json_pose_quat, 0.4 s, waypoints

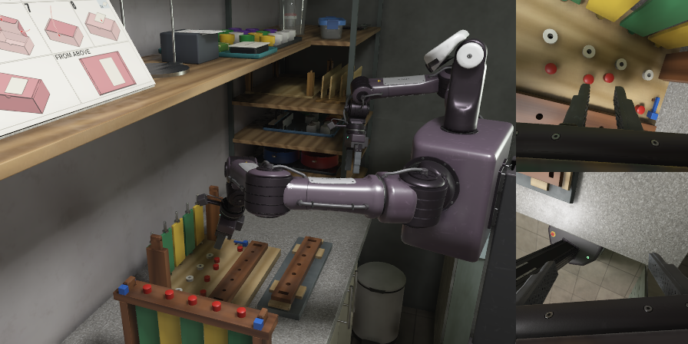R 440 -343 231, -9 28 -96, 55 -78 -28, 110. L 638 163 125, 42 -8 -90, 43 -86 28, 28. Base. Camera -130 1121 828, 51 -78 -37, -84 -55 0
{"right": {"position": [0.440, -0.343, 0.231], "rotation": [0.149, -0.944, -0.293, 0.003], "gripper": 0.110}, "left": {"position": [0.638, 0.163, 0.125], "rotation": [0.095, 0.944, 0.246, 0.198], "gripper": 0.028}, "base": [0.000, 0.000, 0.000]}

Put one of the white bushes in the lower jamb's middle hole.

{"left": {"position": [0.671, 0.181, 0.130], "rotation": [-0.028, 0.954, 0.099, 0.280]}}
